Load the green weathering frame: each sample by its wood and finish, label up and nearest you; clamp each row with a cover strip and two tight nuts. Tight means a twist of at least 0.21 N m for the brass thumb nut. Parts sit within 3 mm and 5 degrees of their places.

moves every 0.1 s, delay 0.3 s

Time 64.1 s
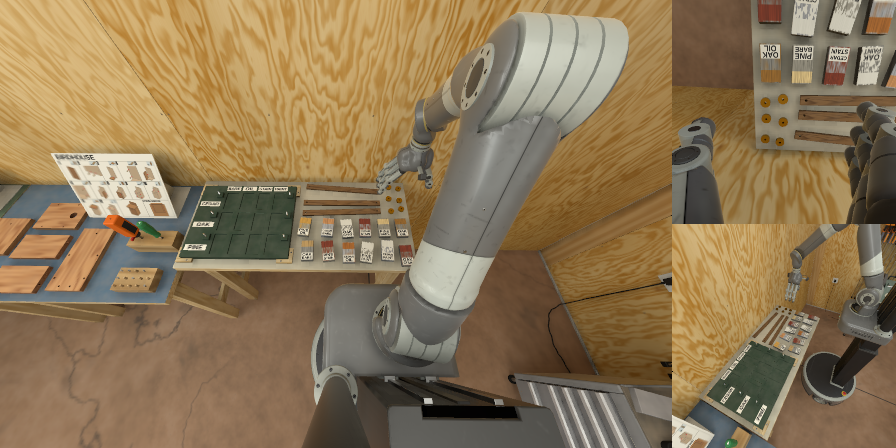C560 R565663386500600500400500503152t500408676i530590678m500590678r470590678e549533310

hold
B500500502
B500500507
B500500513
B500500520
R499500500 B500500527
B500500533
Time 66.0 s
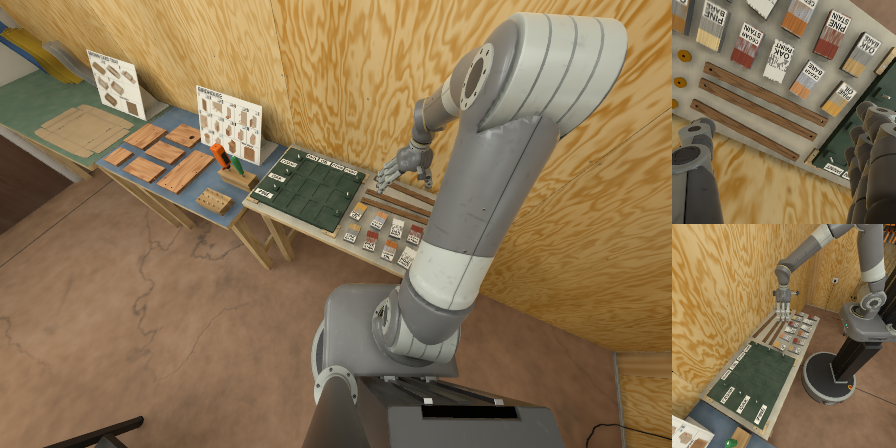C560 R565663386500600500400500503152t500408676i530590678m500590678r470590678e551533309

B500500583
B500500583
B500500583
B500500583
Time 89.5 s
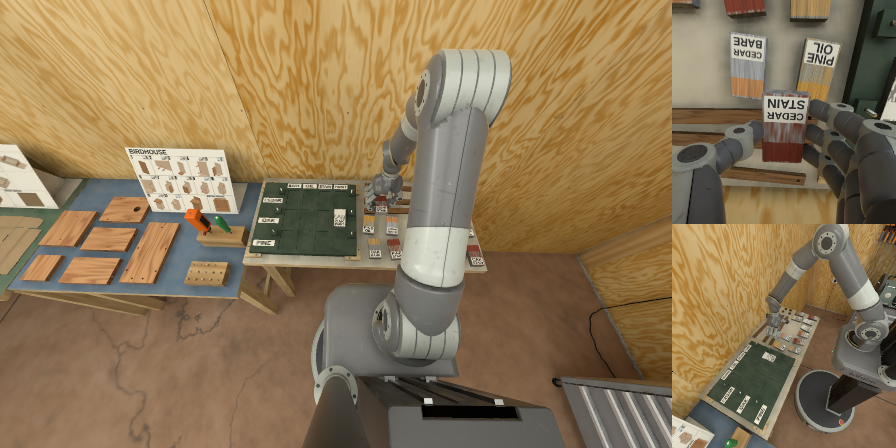C560 R542697392500600500400500505045t500465676i530534678m500534678r470533678e539549332

R452500516i500494498
R451500515i500494499m500494499
R451500515
R451500515
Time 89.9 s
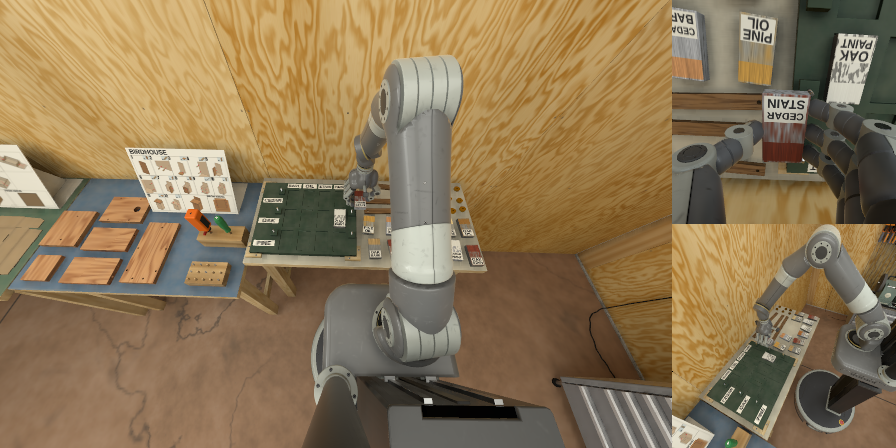C560 R523697398500600500400500505045t500465676i530534678m500533678r470533678e527553334

R453503515
R456507514
R467514510
R480518507
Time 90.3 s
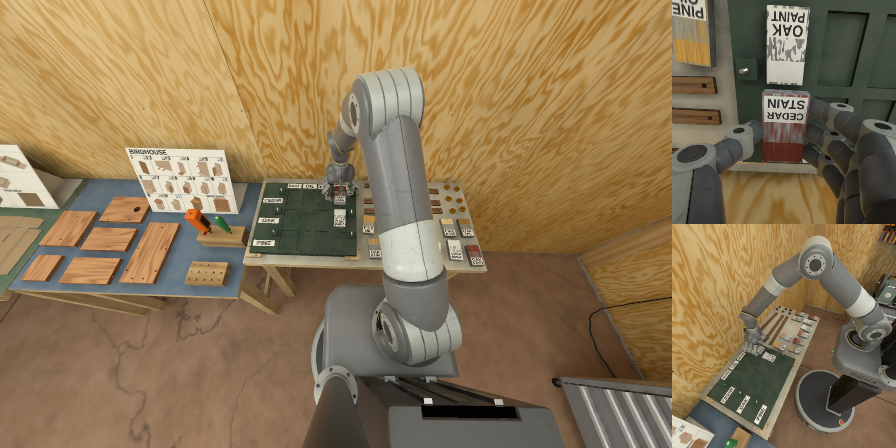C560 R499697406500600500400500505045t500465676i530534678m500533678r470533678e516559337

R492516503
R498511501
R500505500
hold
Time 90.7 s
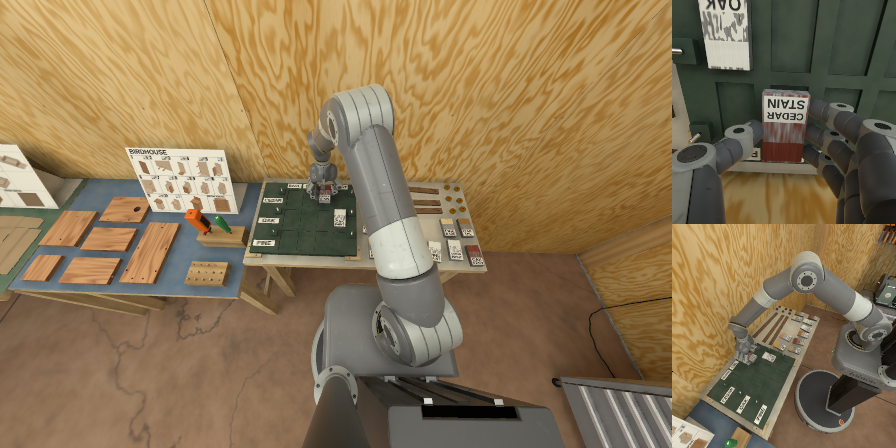C560 R489703409500600500400500505045t500465676i530534678m500533678r470533678e511567341

hold
R501502500
R500505500
R500506500
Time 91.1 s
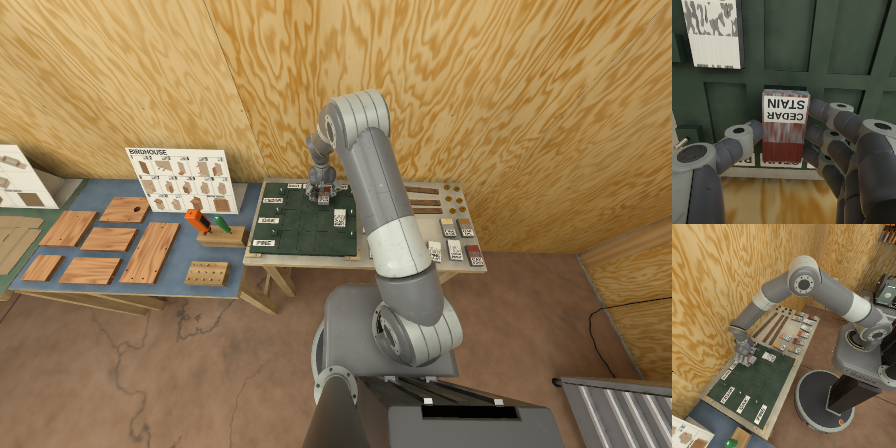C560 R488705409500600500400500505045t500465676i530534678m500533678r470533678e511568341

R500505500
R500504500e496503500
R500504500
R500504500
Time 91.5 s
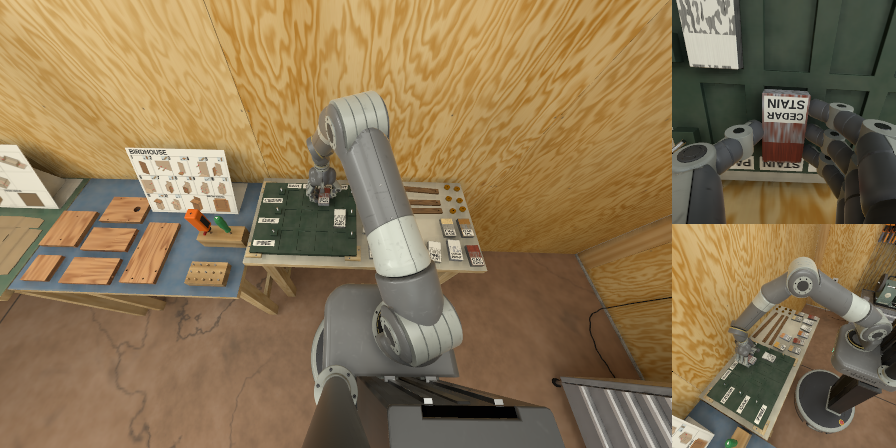C560 R488708409500600500400500505045t500465676i530534678m500533678r470533678e511569342

R500503500
hold
hold
Rt500506499i500497499m500497499r500497499
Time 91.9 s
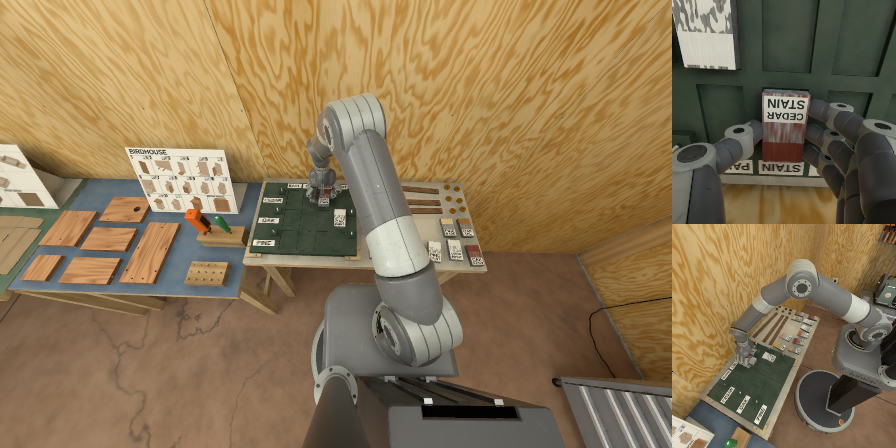C560 R488709409500600500400500505045t500465676i530534678m500533678r470533678e509570342

Rt500501500i500499500m500500501r500500501
Rt500498500i500502500m500502500r500502500
Rt500497500i500503500m500503500r500503500
Rt500497500i500503500m500503500r500503500
hold
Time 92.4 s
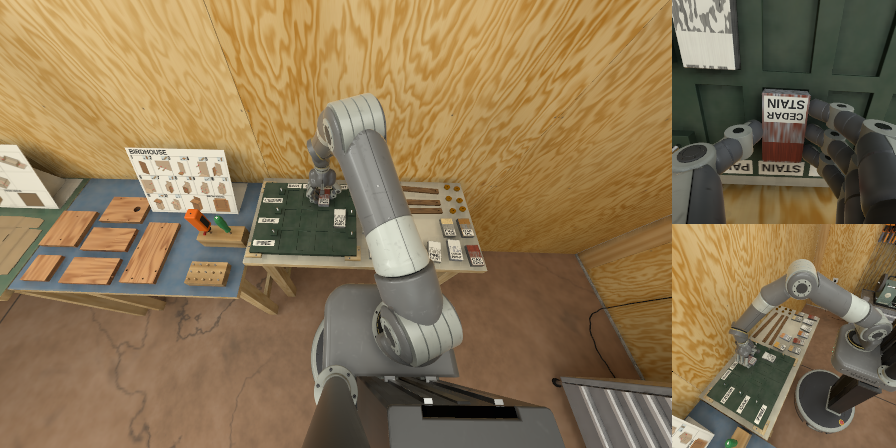C560 R488709409500600500400500505048t500463676i530535678m500534679r470534679e509570343

Rt500499500m500503500r500503500
hold
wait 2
R500497500
R500492500
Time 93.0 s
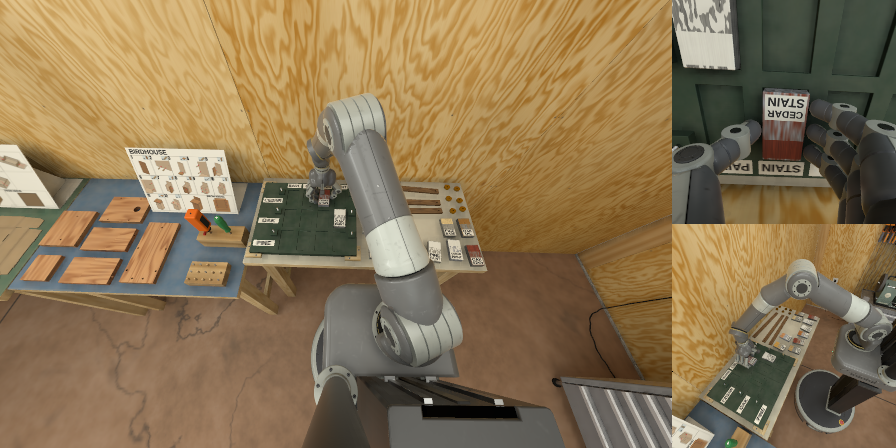C560 R488709409500600500400500505053t500461676i530537678m500538678r470537678e509570342

R502485499
R505478496m500499500
R514475489t500499500
R526478479500499500500
